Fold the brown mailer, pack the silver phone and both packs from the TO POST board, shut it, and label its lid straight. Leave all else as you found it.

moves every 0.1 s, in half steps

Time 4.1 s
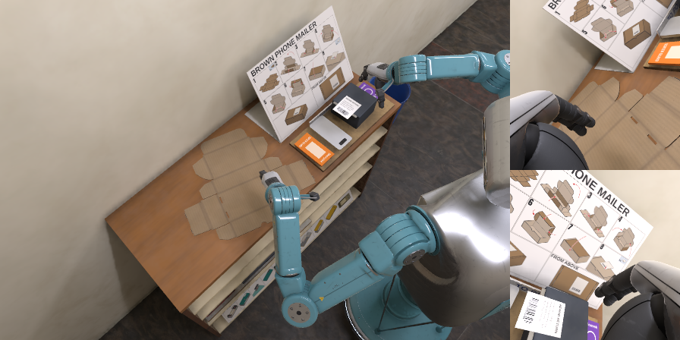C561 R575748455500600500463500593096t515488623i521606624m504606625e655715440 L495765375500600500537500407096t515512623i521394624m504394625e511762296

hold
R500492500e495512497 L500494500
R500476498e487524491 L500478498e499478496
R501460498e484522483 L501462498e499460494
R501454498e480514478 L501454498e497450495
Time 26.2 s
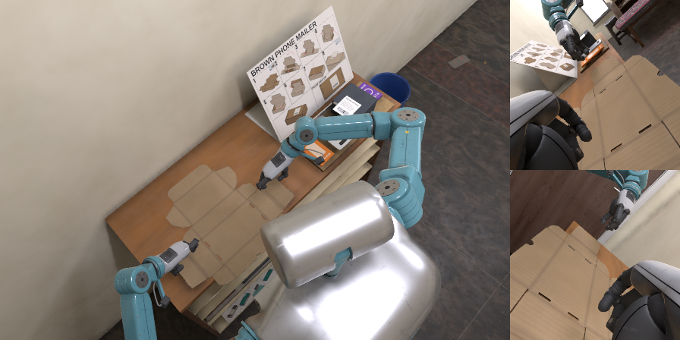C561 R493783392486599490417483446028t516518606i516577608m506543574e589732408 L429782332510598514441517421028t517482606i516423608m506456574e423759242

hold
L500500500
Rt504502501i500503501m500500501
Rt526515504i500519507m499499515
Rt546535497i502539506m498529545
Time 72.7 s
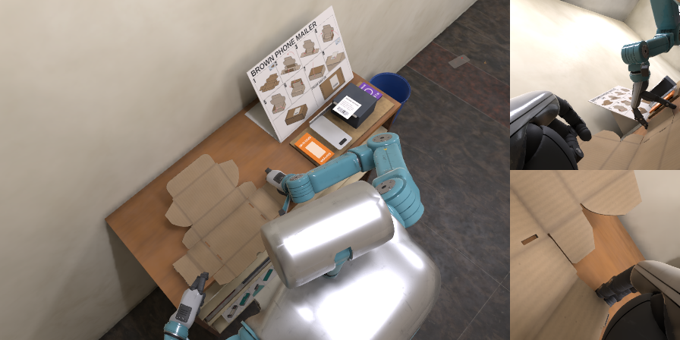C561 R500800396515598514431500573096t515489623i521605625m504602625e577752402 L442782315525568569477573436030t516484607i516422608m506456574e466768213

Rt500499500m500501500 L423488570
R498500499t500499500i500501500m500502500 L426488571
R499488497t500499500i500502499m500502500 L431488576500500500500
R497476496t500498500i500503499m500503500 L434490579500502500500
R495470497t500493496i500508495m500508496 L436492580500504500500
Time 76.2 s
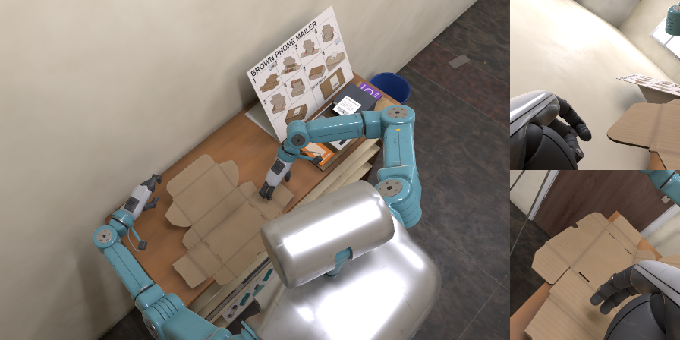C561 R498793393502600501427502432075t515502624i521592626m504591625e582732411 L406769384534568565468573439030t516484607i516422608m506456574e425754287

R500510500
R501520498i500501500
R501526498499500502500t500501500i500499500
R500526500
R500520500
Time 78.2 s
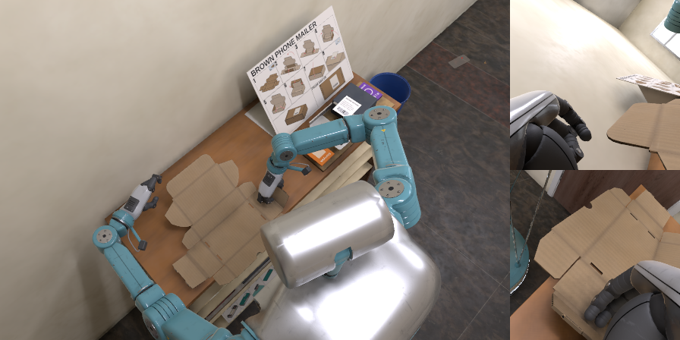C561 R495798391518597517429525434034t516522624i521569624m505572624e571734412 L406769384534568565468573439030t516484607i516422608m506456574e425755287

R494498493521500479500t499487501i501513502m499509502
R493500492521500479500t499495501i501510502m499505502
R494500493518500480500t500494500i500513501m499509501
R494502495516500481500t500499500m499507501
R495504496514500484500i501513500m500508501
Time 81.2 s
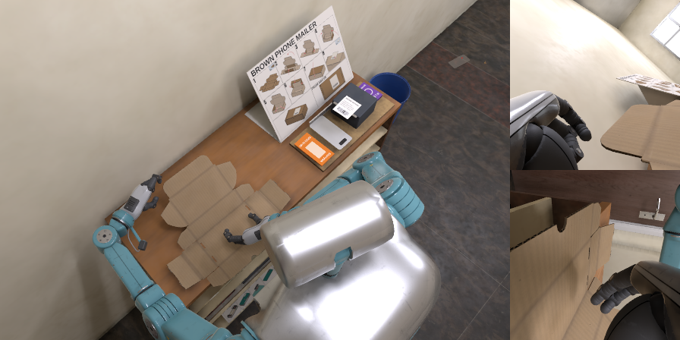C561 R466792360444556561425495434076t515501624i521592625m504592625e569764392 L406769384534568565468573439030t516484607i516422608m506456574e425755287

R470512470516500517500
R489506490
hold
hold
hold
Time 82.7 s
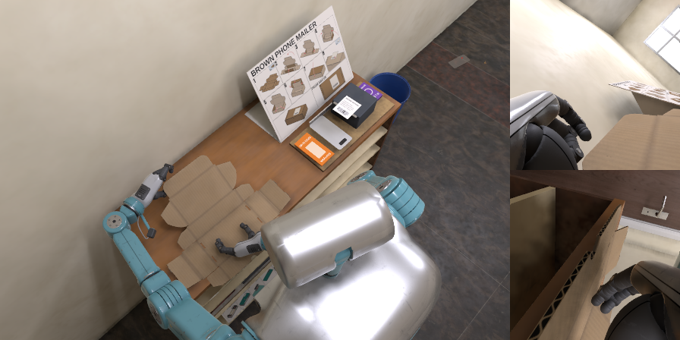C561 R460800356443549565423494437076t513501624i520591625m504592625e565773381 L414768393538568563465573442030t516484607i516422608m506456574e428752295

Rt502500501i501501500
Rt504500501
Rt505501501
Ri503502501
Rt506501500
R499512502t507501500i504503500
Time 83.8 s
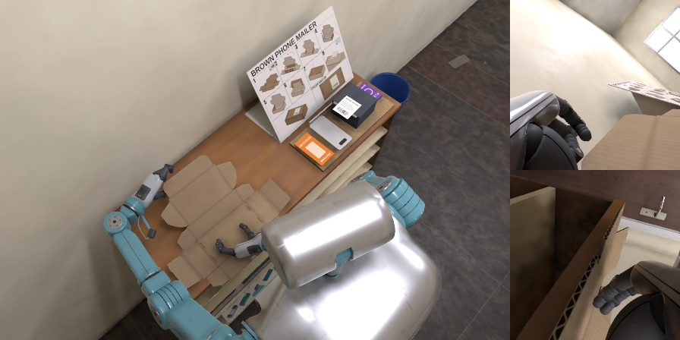C561 R460801355442549565423492437074t509502624i517591625m504591625e565773381 L414768393538568563465573442030t516484607i516422608m506456574e428752295

Rt506503501
Rt506502501i504500501m500501500
hold
Rt506501500 L500496500500502500500
L511476485500508500500
R500518504500500496500t506502501 L525456470500516500500e487508472
Ri504500500 L535450459500520500500e486510465
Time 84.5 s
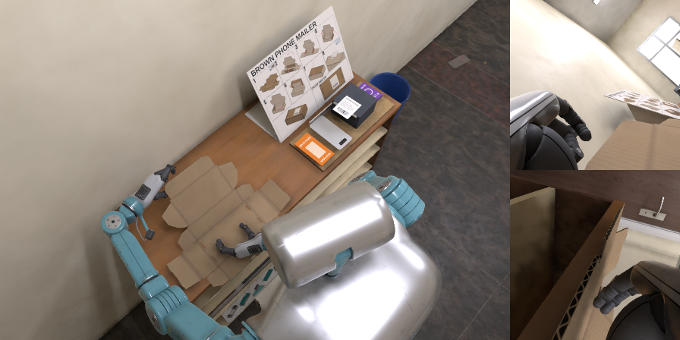C561 R460801355441548565423492436074t509502624i517591626m504591625e565773381 L418762388542568560460573444030t516484607i516422608m506456574e426753292

Rt506501501 L541454455498520499500
L545460452499520497500
Ri504501500 L546466449499520497500
L545472446496520494500
L547478447493520492500
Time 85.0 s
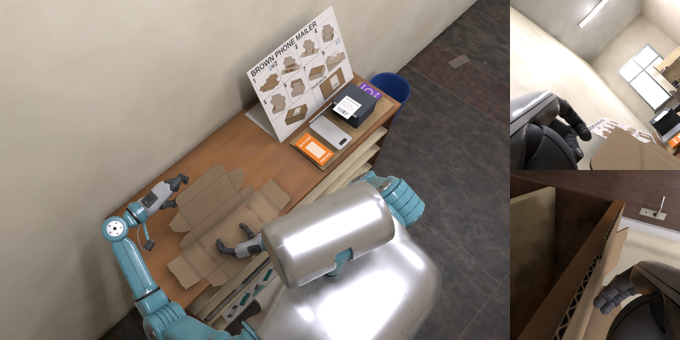C561 R460801355442548565423492437074t509502624i517591625m504592625e565773381 L431752374553569550453573450030t515484607i516422608m506456574e425757283

L548486445490514489500
L547494447490508489500t501500500
L530498465
L510500489497502496500
R500518504
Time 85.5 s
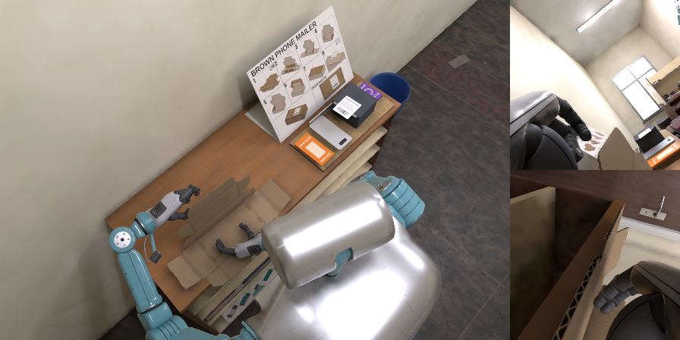C561 R460801355442548565423492437074t509502624i517591625m504592625e565773381 L439751365559568543454572449030t516484607i516422608m506456574e426762275

Rt506500501 L499502502
hold
hold
L512502497499510497500
Rt507502500i504500501 L528504491498518495500
Rt507503501i504499501 L533512482496520494500t500499500
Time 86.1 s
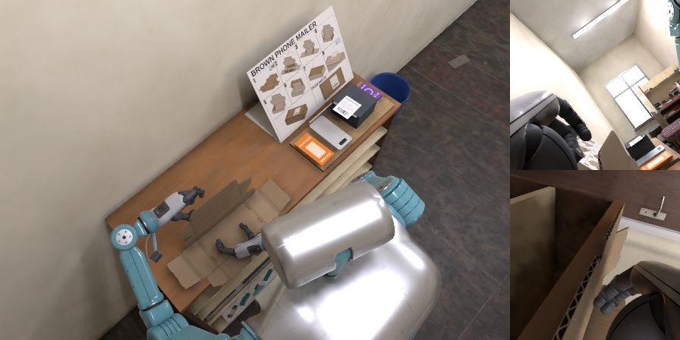C561 R460801355441548565423492437074t509502624i517591625m504592625e565773381 L443751363564567537452573452030t516484607i516422608m506456574e427762276

Rm500499500 L529524476494516493500
L522538477496508494500
L517548482497504496500t501500500
Rt506504500i504498500 L513552486
Rt506506501i504497501m500499500 L510556489t501501500e512514479
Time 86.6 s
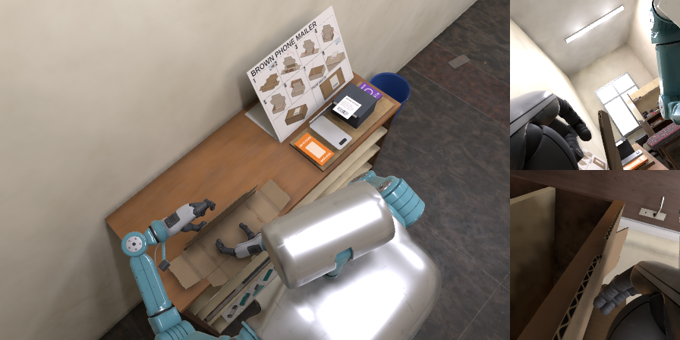C561 R460801355441548565423492437074t509502624i517591625m504591625e565773381 L449762357569566531451573453029t516483607i516422608m506456574e431766273

L506562492
Rt506504501i504498501 L503560493
Rt507502500i504499500m500501500 L502540496
hold
Rt507501501i504500500 Lt500501500
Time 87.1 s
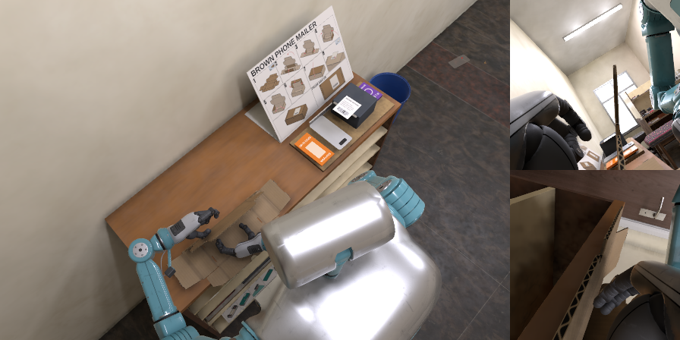C561 R460801355441548565423492436074t509503624i517591625m504591625e565773381 L450772356569566531451573453030t516484607i516422608m506456574e433769270

hold
hold
Rt506500501 L496524498
Ri504501500m500501500 L495546497
L494554499
L493548501500498500500
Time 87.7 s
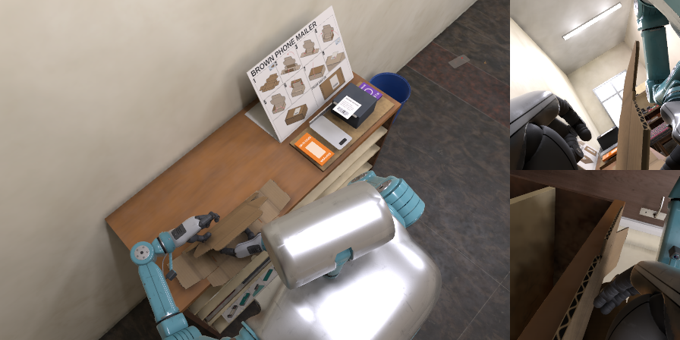C561 R460801355442548565423492437074t508503624i517591625m504592625e565773381 L449780356569566531451573453030t516484607i516422608m506456574e434770270

L492542503500496500500
Ri504500501 L491536505500496500500
L488526506500496500500
Rt507501500 L485516508500494500500
Rt507503500i504498500m500499500 L479506517499492502500t500502500
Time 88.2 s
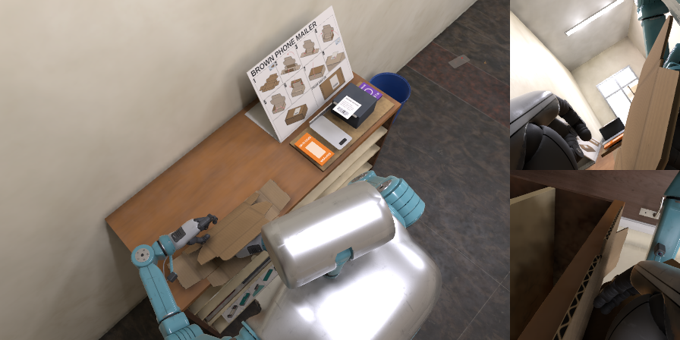C561 R460801355441548565423492436074t509503624i517591625m504592625e565773381 L446786357567566534453573451029t516483607i516422608m506456574e435770271

Rt507504501 L470496526501490503500
Rt507503501 L465496532506486505500t500502500
Rt507502501i504499501 L462502533509482509500
L466510530511476514500
Rt507501501i504500501 L468514529513476515500
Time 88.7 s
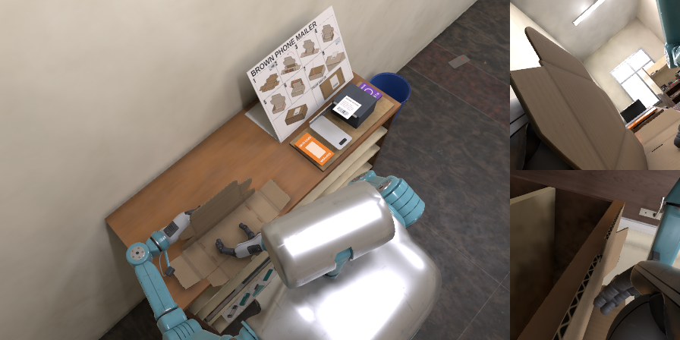C561 R460801355441548565423492436074t509503624i517591625m504591625e565773381 L437787366555569548454573448031t516485607i516422608m506456574e435769274

Rm500501500 L459514525506486505500
Rt507500500 L448508517495498496500
L438500504491504491500
L432496485492506494500t500499500
L428490460500498500500
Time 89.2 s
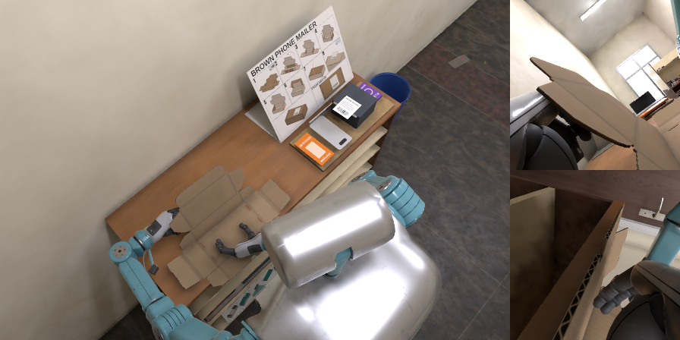C561 R460801355441548565424492436074t509502623i517591625m504592625e565773381 L422787366556568547457572446030t516484607i516422608m506456574e429762282

Ri504501500 L429484440506488507500
L430484429510484511500
L433484435510486511500e482500434
L457492460506492507500
L483498485
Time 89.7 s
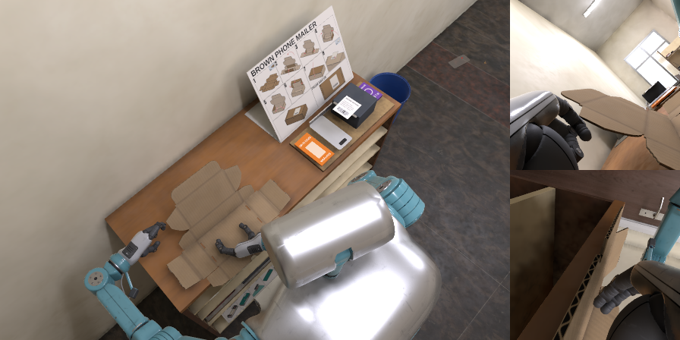C561 R460801355441548565423492436074t509502623i517591625m504592625e565773381 L407784352546569557457573447030t516484607i516422608m506456574e424761268

hold
L499502502
hold
hold
R501508503 L507498481500484500500
R501500503t506500501 L514494460500468500500
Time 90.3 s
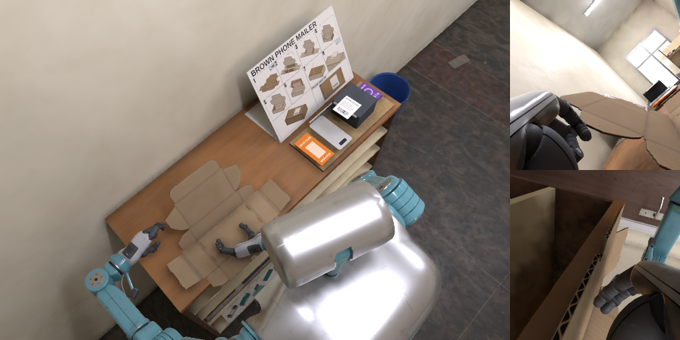C561 R460801356441549565423492436074t509503623i517592625m504592625e565773381 L408784351543569558459573445030t516484607i516422608m506456574e425763264

R502490501t506498501i503501501m500501500 L520490448501462498500
R504484502496500494500t504496501i502503501m500503500 L525490448503464499500
R505478509487500485500t502495500i501504500m500504500 L541494442502476501500
R507476514478500476500 L560500433500488500500
R508476515473498472500 L572504428501496498500
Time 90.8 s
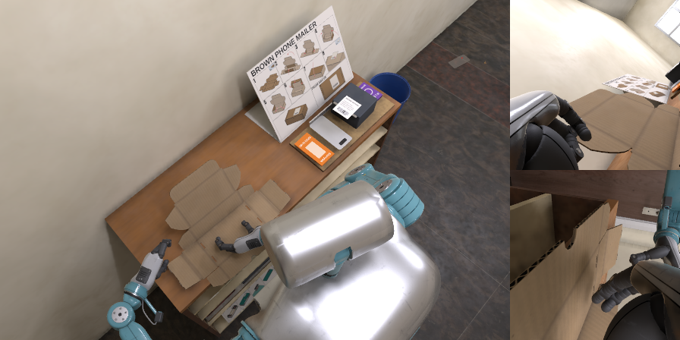C561 R461797357447560560423495437083t515498624i521596625m504596625e563769386 L416782336527569567474572436030t516484607i516422608m506456574e441771236

R508476515473498472500t500497500i500503500m500503500 L575504425
R508480517473498472500t500492499i500504500m500508500 L575504425
R505482518471496473500t500491499i500509499m500510500e478450547 L576506428
R503488521471496473500 L578512442
R501494525471498473500 L581522461e568486455
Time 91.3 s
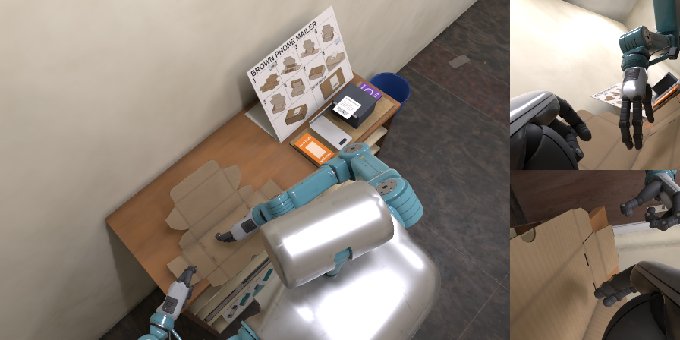C561 R463793361464584540424498435096t515488623i521605624m504606625e557757398 L437783317526568568475573436030t516484607i516422608m506456574e460769216

R500496524469498472500 L583536493
R500496524468498474500 L584546518
R499496526470498475500 L587552532
R500496524470498475500 L586552534
R500496524470498475500 L579548535
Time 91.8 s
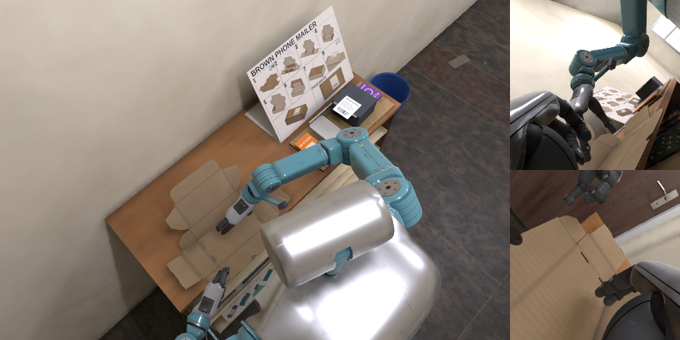C561 R464792367485598515425498434096t515488623i521606624m504606625e554748405 L459795321527568568475573437030t516484607i516422608m506456574e476771215

R499496522472498476500 L568540534
R498498513483498485500 L553530538
L538522538
R502500501499500497500 L519512525
hold
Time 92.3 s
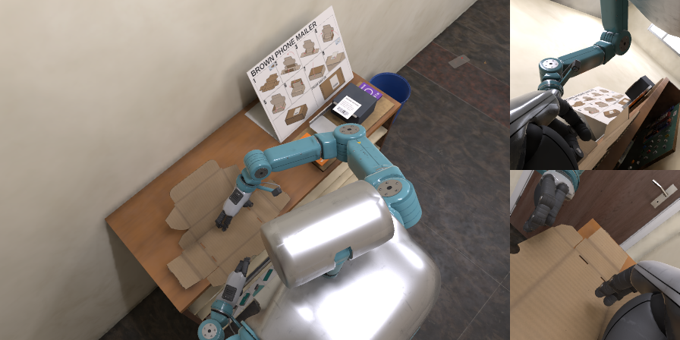C561 R465792369496600501425498434096t515488623i521606624m504606625e551745406 L472802330527568568475573437030t516484607i516422608m506456574e482774222

L500500500
hold
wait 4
L501500498
hold
hold
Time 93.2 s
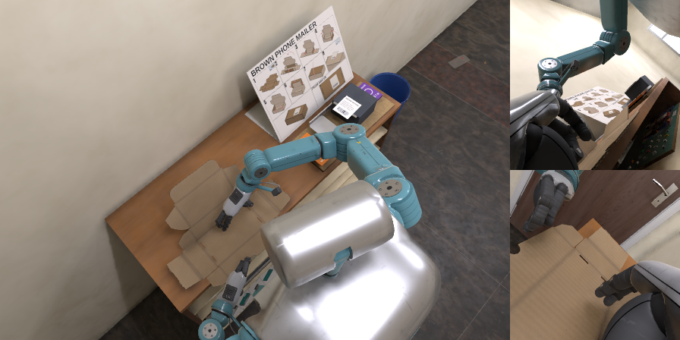C561 R465792369497600502425499434096t515488623i521606624m504606625e551745406 L472802329527568568475573437030t516484607i516422608m506456574e483774221

hold
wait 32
R500522500 L495500511
R501544498 L492500521
R501544498 L490500526
R500528500 L491500524
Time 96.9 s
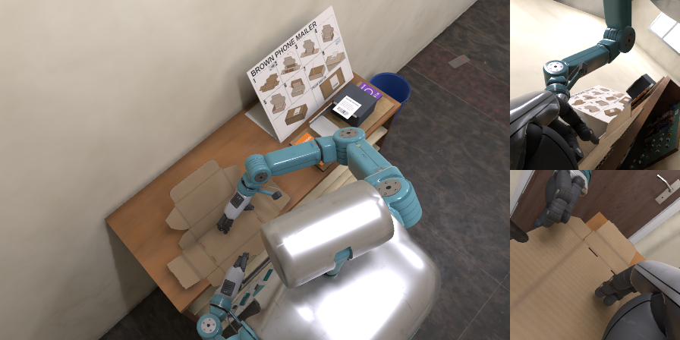C561 R465799369497600501425499434096t515488623i521606624m504606625e551748404 L470802334527568568475573437030t516484607i516422608m506456574e481776224

R500518500 L491500524
R500518500 L492500523
R500522500 L495500515
R502526501t501501500 L497498507
R503526499 L497494505500504500500
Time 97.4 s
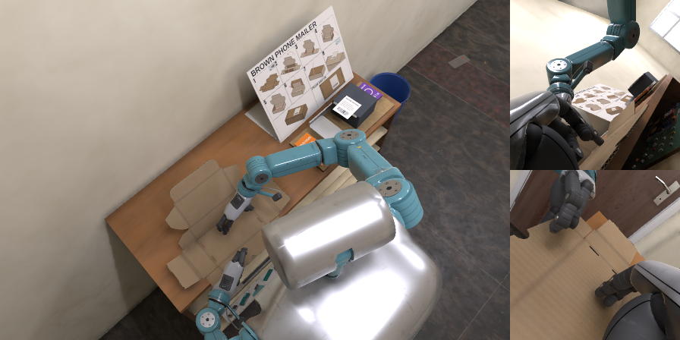C561 R464800369495600501425497434096t515485622i521606624m504605625e552749404 L469802337527568568475573436030t517484607i516422608m506456574e479777228

R504526502t501503501m501502501 L498488504500508500500
R504526502500500496500m501503501 L498484504500508500500
Rt501504502 L497480505500508500500
Rt501505502m500504501 L496476509t498500499
Rt501505502 L493472510
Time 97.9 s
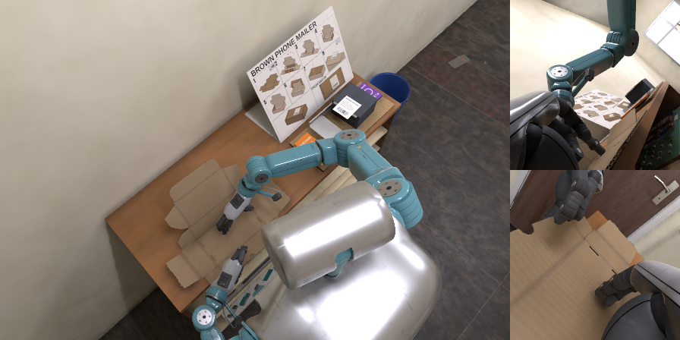C561 R464800369494600501425496434096t515486622i521606624m504605625e552749404 L469798337530568566472573438030t518484607i516422608m506456574e475778228

Rt501505502m500504501 L490468513t497499499
Rt501505502m501505501 L487468514
Rt501506502 L485470517t497499499
L483472521499502502500t497499499
L480476524496502505500
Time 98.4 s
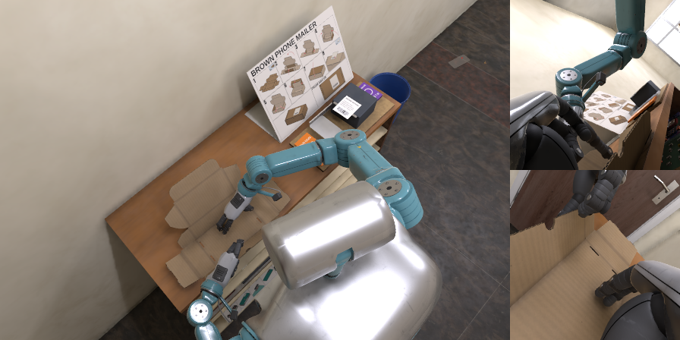C561 R464800369494600501425496434096t515487623i521606624m504606625e552749404 L467791340530569566471572437030t516484607i516422608m506456574e471778230

Rm501505500 L479480526493502506500t497499499
L479486526495510511500
L482490525499516515500
L485494517503514512500
Rm501505500 L492496507502506505500
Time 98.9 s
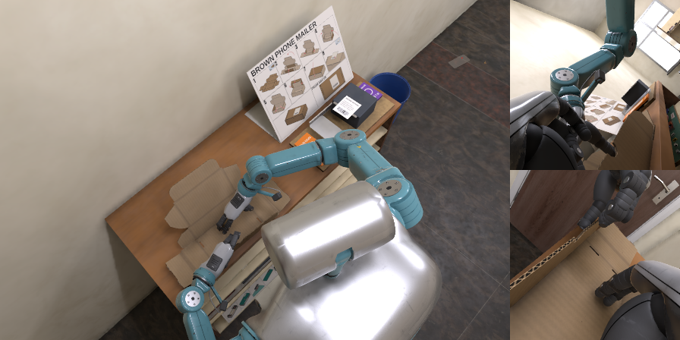C561 R464800369494600501425496434096t516487623i521606624m504606625e552749404 L463788345529573562460568439030t516484607i516422608m506456574e462779236

hold
L496500503
Rt500505502
Rm501505500 L491500509501506507500
L484502519503518517500
Rm501505500 L480506524505526522500
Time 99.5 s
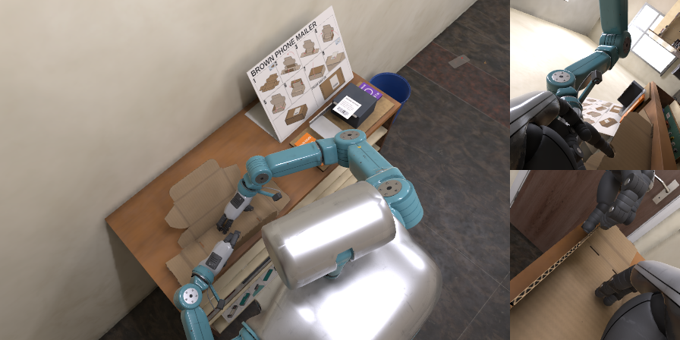C561 R464800369494600501424497435096t515487623i521606624m504607625e552749404 L462788346529574561453566442029t516484607i516422608m506456574e458779239

Rm501505500 L480510524504526524500
L485508517502518519500
Rt500506502 L494502508501506507500t497500500
Rm502501501 L500498496499492493500
L506494487498482481500
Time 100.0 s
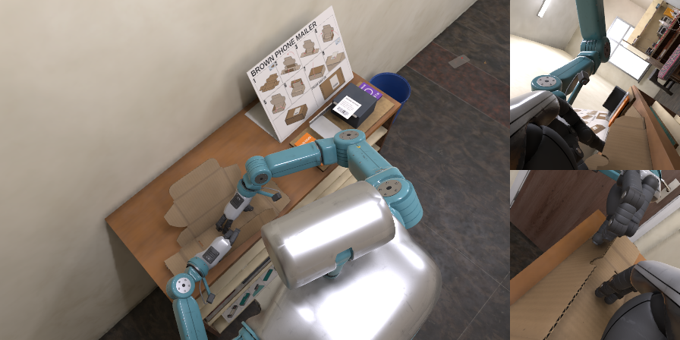C561 R464800369495600502424497435096t515488623i521606624m504610625e552749404 L461789348527576559442562447029t515483607i516422608m506456574e453778243

Rm502500501 L509494482497476474500
Rm502499501 L512500479496474471500
L515506474499478475500t499501500
Rm502498501 L519512469505484480500t500501500
Rm502497501 L516512475508492488500
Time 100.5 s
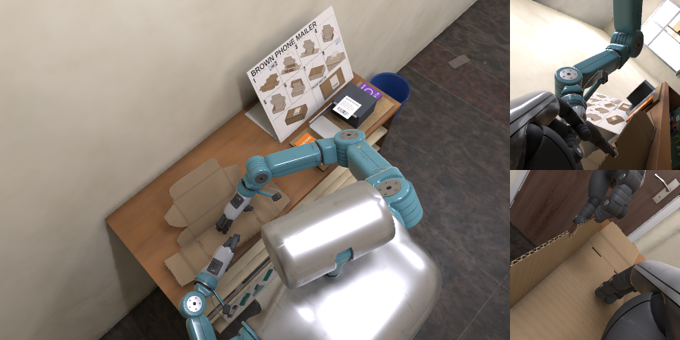C561 R464800369495600501424497435096t515488623i521606624m504609625e552749404 L465789342531570564468571437029t514484607i516422608m506456574e466778232

L509508486t502500500
Rm502496501
hold
R507526499m502495501 L499500502
Rt500507502 L496498498
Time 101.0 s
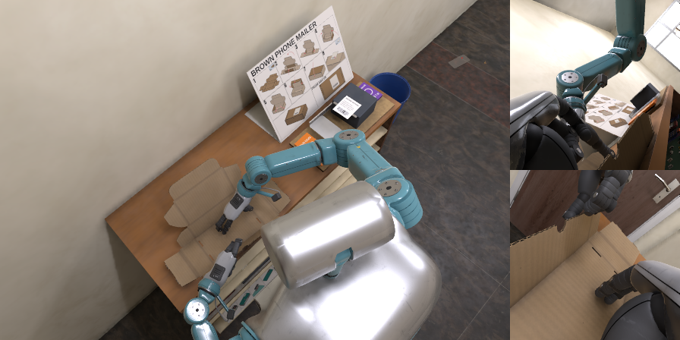C561 R464800369495600502424497435096t515487623i521606624m504609625e551749404 L466790340532568566470573439030t516484607i516422608m506456574e468778230

Rm502495501 L484486483498504499500
Rm502494502 L469474468497510501500
L462476464496522503500
Rt500508502m502493502 L462484464496532503500
L454488461497536501500
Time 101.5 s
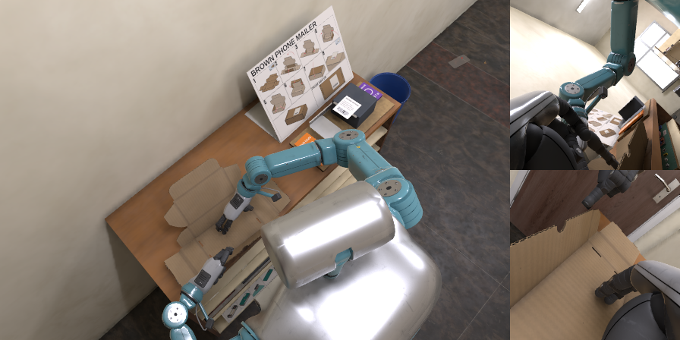C561 R464800369495600502424497435096t515486622i521606624m504609625e551749404 L458785331542570558458571443030t516484607i516422608m506456574e457775228

Rm503492502 L447488457498536499500
Rt501509503 L443488453498536499500
Rm503491502 L444488454498534499500
L463492471500522500500
Rt500510503m502490502
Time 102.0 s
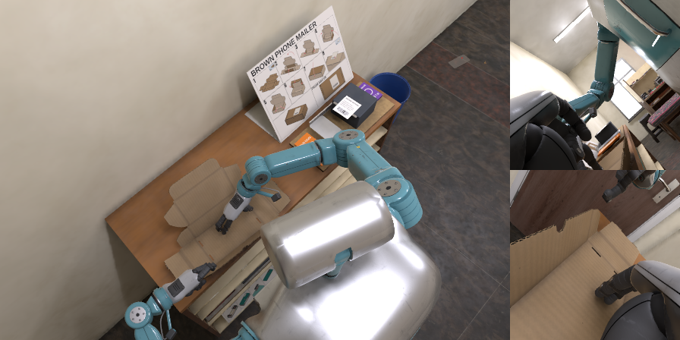C561 R463800369495600501424497435096t515487623i521606624m504608625e551749404 L447782321555570545445571456030t516484607i516422608m506456574e442770232

hold
Rm502490503
hold
Rm503489503
hold
Rm503488502
Rt501510503 L498502504
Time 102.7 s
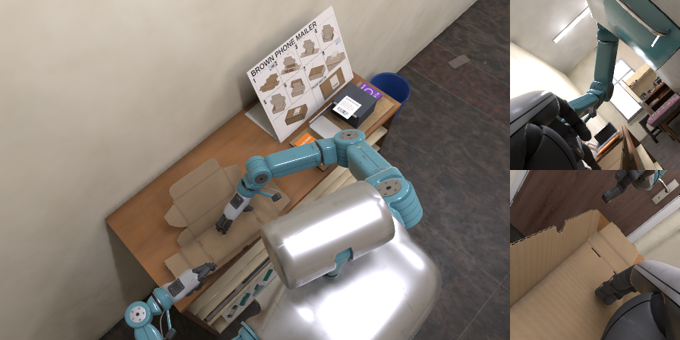C561 R464800369494600501424497435096t515487623i521606624m504608625e552749404 L447782321555571545445571456030t516484607i516422608m506456574e442770232

hold
Rm502488502
Rm502487502
hold
Lt500501501i500499502m500500501
Lt501504508i500493510m500499512
Rt501511503m502487502 Lt503513515i502483516m498486535
Rm502486502 Lt498522514i503479513m498463545
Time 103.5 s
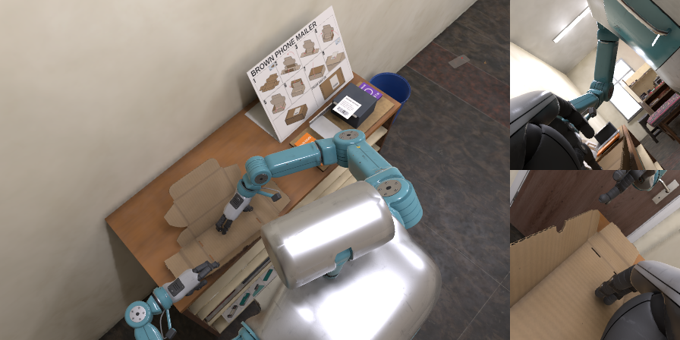C561 R463800369494600501424497435096t515487623i521606624m504608625e552749404 L447782321555571545445571456049t518493619i517408622m505450601e442770232

Rm502486501 Lt498522508i505485506m498443535
Lt499513502m500459515
Lt500505500i502496499m500476501
Lt500503499m500488499
Rt501512503
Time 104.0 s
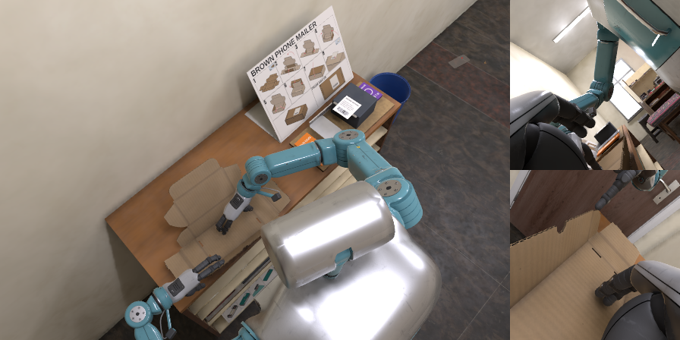C561 R464800369495600501425497434096t515487623i521606624m505605625e551749404 L447782321555571545445571456096t516511623i521395624m504395625e442770232

Rm501489502 Li500499500
hold
hold
hold
Rm501490503
Rt502512503
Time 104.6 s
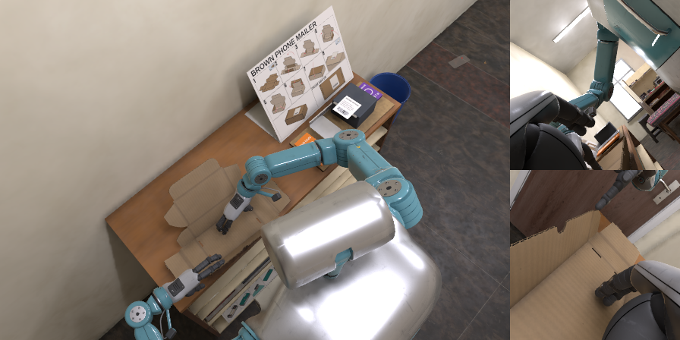C561 R464800369495600501425497434096t515487623i521606624m505605625e551749404 L447782321555571545445571456096t516512623i521394624m504393625e442770232

hold
Rt502512503m501490502 L500504500t500490502i500504501m500505500
Rm501491502 L504514497t500484502i500510501m500510500
Rm500491502 L505522498t500484501i500513501m500512500
L505526503t499488500i500512500m500512500
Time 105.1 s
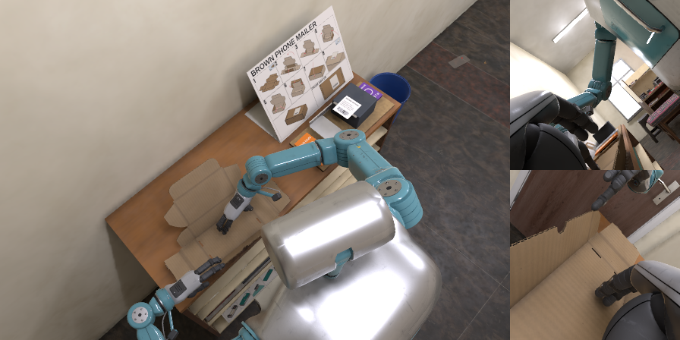C561 R464800369494600501425497434096t515488623i521606624m505605626e552749404 L448785321555571545445571456075t516496625i521407626m504405625e443770232

L503524508t499489500i500511500m500512500
Rm500492502 L498522513t500493500i500511500m500512500
L497518512i501500500m500503500
L498510508t501487499i500505500m500502500
Lt500498500m500504500
